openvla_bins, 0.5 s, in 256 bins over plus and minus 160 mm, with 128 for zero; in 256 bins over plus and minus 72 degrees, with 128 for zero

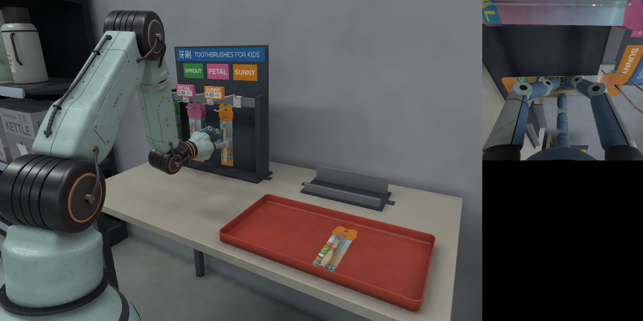R -67 -76 1140, 58 -29 76, 39 -72 -57, 18, tips 0 -14 145, 10 4 146, -23 12 147. Base. Camera 493, -3 -94 -34

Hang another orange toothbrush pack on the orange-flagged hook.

123 132 118 127 128 128 127 128 107 129 148 141 129 116 136 128 128 128 128
